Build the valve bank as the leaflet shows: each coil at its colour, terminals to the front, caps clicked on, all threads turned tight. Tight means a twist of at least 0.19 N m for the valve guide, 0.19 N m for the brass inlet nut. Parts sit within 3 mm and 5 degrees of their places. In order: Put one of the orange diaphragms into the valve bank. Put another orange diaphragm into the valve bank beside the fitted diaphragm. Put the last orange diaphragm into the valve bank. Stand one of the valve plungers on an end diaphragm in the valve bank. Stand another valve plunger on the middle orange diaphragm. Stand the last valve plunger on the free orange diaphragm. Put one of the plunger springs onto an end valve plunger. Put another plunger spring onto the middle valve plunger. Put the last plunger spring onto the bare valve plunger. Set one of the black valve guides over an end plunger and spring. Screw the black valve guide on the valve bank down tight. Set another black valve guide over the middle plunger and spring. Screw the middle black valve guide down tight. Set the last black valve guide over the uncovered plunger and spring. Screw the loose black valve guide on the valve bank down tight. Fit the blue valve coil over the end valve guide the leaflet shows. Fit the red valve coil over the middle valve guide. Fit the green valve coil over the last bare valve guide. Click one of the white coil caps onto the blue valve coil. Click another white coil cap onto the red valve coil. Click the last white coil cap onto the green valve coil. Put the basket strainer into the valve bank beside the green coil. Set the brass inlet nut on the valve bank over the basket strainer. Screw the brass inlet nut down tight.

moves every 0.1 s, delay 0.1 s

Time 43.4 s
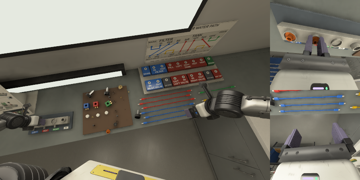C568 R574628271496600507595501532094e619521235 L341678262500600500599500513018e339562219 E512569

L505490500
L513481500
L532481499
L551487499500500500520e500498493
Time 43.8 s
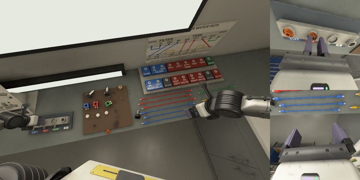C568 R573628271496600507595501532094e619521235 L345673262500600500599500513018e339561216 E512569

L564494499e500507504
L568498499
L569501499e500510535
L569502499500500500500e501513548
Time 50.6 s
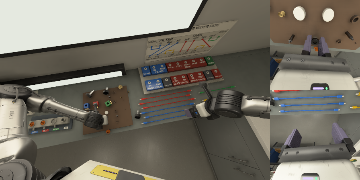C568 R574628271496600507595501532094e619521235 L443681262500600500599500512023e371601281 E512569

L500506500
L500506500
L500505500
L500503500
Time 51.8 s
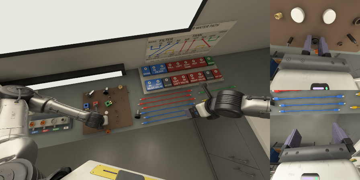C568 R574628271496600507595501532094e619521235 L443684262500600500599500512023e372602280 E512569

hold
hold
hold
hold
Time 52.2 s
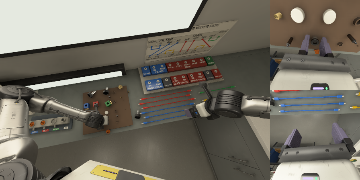C568 R574628271496600507595501532094e619521235 L443684262500600500599500512033e372602280 E512569

hold
L500492500500500500505
L500485500
L499484500
L500488500
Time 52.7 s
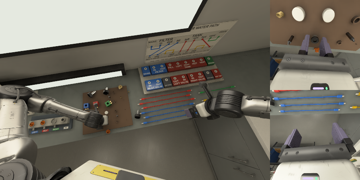C568 R574628271496600507595501532094e619521235 L443682262500600500599500512033e371601280 E512569

L500493500
L500496501
hold
hold
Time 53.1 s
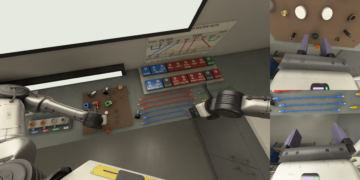C568 R574628271496600507595501532094e619521235 L443678262500600500599500512038e370599280 E512569

hold
L500507499
L500514499e504505502
L500516499
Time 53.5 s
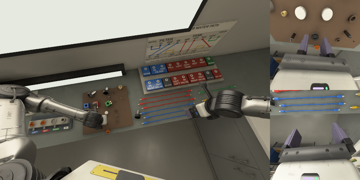C568 R574628271496600507595501532094e619521235 L443680262500600500599500512038e370600280 E512569

L500513500
L500508500
hold
hold
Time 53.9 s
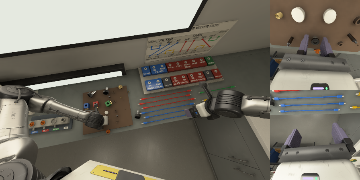C568 R574628271496600507595501532094e619521235 L443684262500600500599500512038e372602280 E512569

L500500500500500500497
hold
hold
L500500500500500500497
hold
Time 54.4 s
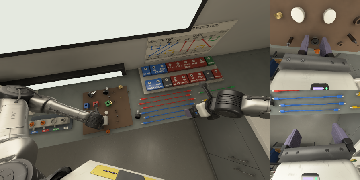C568 R574628271496600507595501532094e619521235 L443684262500600500599500512035e372602280 E512569

L500500500500500500497
hold
L500500500500500500497
hold
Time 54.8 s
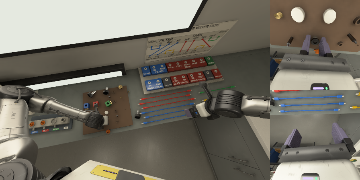C568 R574628271496600507595501532094e619521235 L443684262500600500599500512029e372602280 E512569

L500500500500500500497
hold
L500500500500500500497
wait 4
L500491501
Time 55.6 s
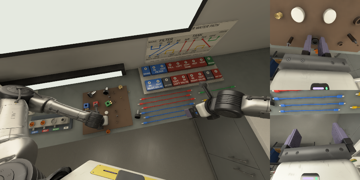C568 R574628271496600507595501532094e619521235 L443684262500600500599500512023e372602280 E512569

L500484501
hold
L500499500
L501504499
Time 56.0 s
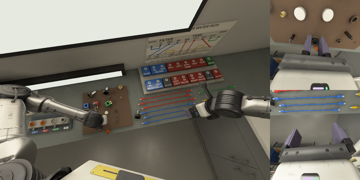C568 R574628271496600507595501532094e619521235 L443680262500600500599500512023e371600280 E512569

L500503499
L500502500
hold
hold
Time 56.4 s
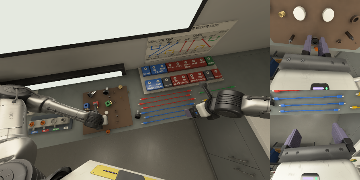C568 R574628271496600507595501532094e619521235 L443681262500600500599500512023e371601280 E512569

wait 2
L500501500
L500503500
L500504500
L500505500
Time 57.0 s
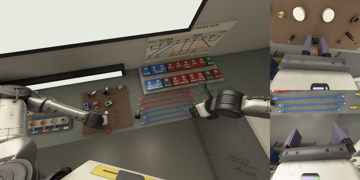C568 R574628271496600507595501532094e619521235 L443682262500600500599500512023e371601280 E512569

L500506500
L500506499
hold
hold
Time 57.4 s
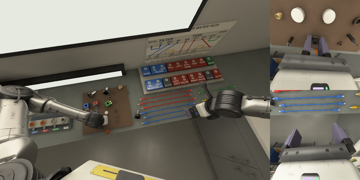C568 R574628271496600507595501532094e619521235 L443684262500600500599500512023e372602280 E512569

hold
L500501500500500500510
hold
hold
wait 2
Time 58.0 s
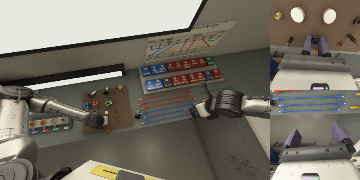C568 R574628271496600507595501532094e619521235 L443684262500600500599500512028e372603280 E512569

hold
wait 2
L500492500500500500506
L500485500e497490504
L499484501e497490503
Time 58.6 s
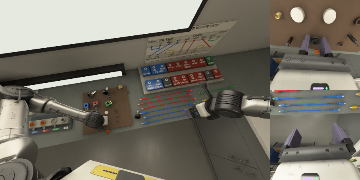C568 R574628271496600507595501532094e619521235 L443684262500600500599500512032e372602280 E512569

L500488501
L500492500
L500495501
hold
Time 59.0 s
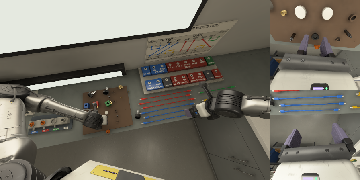C568 R574628271496600507595501532094e619521235 L443678262500600500599500512038e371599281 E512569

hold
hold
L500508500
L500514500
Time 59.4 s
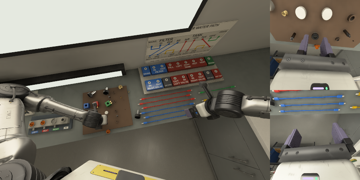C568 R574628271496600507595501532094e619521235 L443678262500600500599500512038e370599281 E512569

L500516499
L500513499
L500508500
hold
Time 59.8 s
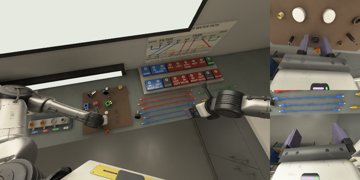C568 R574628271496600507595501532094e619521235 L443683262500600500599500512038e372602280 E512569

hold
L500500500500500500497
hold
hold
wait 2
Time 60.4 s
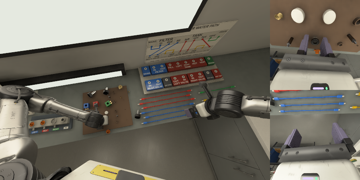C568 R574628271496600507595501532094e619521235 L443684262500600500599500512037e372602280 E512569

L500500500500500500497
hold
L500500500500500500497
hold
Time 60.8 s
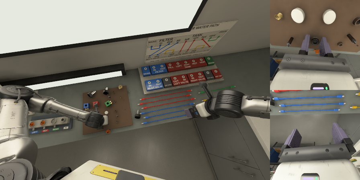C568 R574628271496600507595501532094e619521235 L443684262500600500599500512032e372602280 E512569

L500500500500500500497
hold
L500500500500500500497
hold
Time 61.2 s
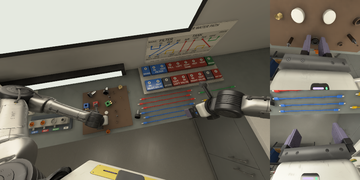C568 R574628271496600507595501532094e619521235 L443684262500600500599500512026e372602280 E512569

L500500500500500500497
hold
hold
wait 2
L500491500
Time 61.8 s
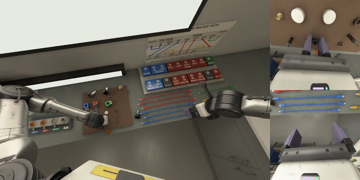C568 R574628271496600507595501532094e619521235 L443684262500600500599500512022e372602280 E512569

L500484500
hold
L500499500
L501504499
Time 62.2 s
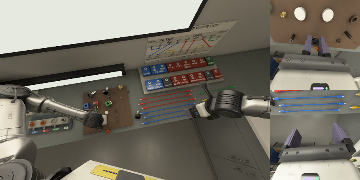C568 R574628271496600507595501532094e619521235 L443680262500600500599500512022e371600280 E512569

hold
L500502500
hold
hold
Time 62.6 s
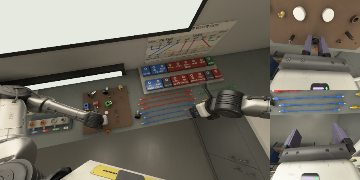C568 R574628271496600507595501532094e619521235 L443681262500600500599500512022e371601280 E512569

hold
L500501501
L500503501
L500504500
L500505499e503500503
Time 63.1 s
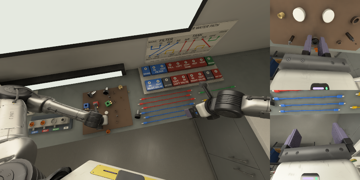C568 R574628271496600507595501532094e619521235 L443682262500600500599500512022e371601280 E512569

L500506500e503501502
L500505501e502501501
L500504500
hold
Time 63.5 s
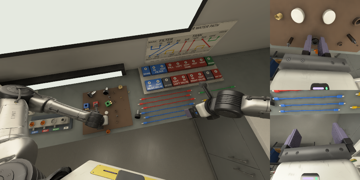C568 R574628271496600507595501532094e619521235 L443684262500600500599500512022e372602281 E512569

hold
L500500500
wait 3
L500500500500500500510
hold
hold
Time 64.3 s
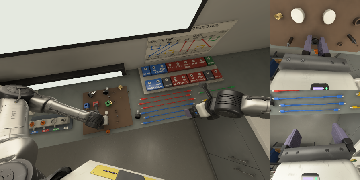C568 R574628271496600507595501532094e619521235 L443684262500600500599500512022e372602281 E512569

hold
hold
hold
L500493500500500500506
L500486500
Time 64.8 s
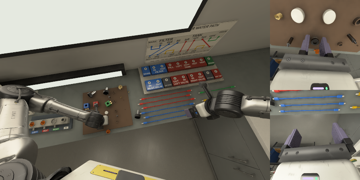C568 R574628271496600507595501532094e619521235 L443684262500600500599500512032e372602281 E512569

L500485500
L500488500
L501493500
L500496500
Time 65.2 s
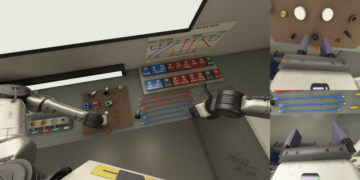C568 R574628271496600507595501532094e619521235 L443680262500600500599500512038e371600280 E512569

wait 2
L500500500
hold
L500501500
L500507500
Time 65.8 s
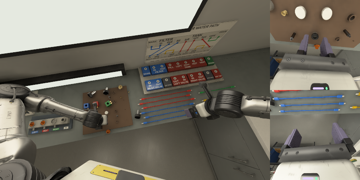C568 R574628271496600507595501532094e619521235 L443678262500600500599500512038e370599281 E512569

L500513500
L500515499
L500513499
L499508500
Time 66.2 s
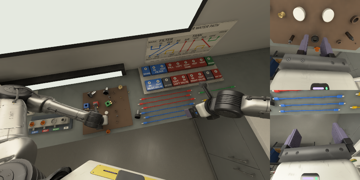C568 R574628271496600507595501532094e619521235 L443682262500600500599500512038e371602280 E512569

hold
hold
L500500500499500500497
hold
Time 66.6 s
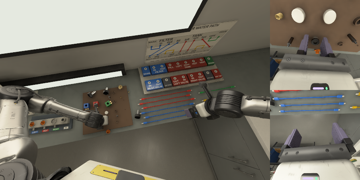C568 R574628271496600507595501532094e619521235 L443684262500600500599500512038e372602280 E512569

hold
hold
hold
L500500500501500500497
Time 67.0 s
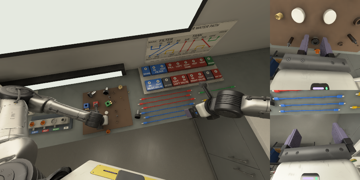C568 R574628271496600507595501532094e619521235 L443684262500600499599500512035e372602280 E512569

hold
L500500500500500500497
hold
L500500500500500500497
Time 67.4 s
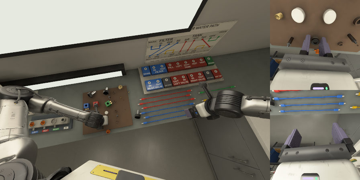C568 R574628271496600507595501532094e619521235 L443684262500600500599500512029e372602280 E512569

hold
L500500500500500500497
hold
L500500500500499500497
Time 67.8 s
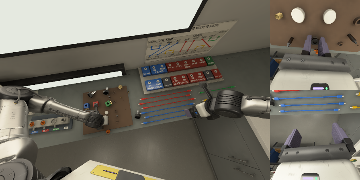C568 R574628271496600507595501532094e619521235 L443684262500600500599500512023e372602280 E512569

Le501498503
hold
hold
hold
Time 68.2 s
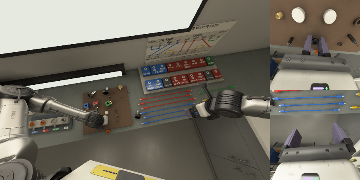C568 R574628271496600507595501532094e619521235 L443684262500600500599500513022e372602281 E512569

L500491500
L500484501
hold
L501499500
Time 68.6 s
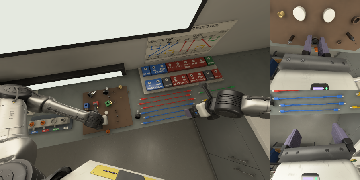C568 R574628271496600507595501532094e619521235 L443681262500600500599500513022e371600281 E512569

L501504499
L501503500
hold
L500501500
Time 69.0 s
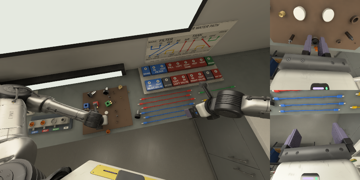C568 R574628271496600507595501532094e619521235 L443681262500600500599500513022e371601281 E512569

hold
hold
hold
L500501500
L500503500
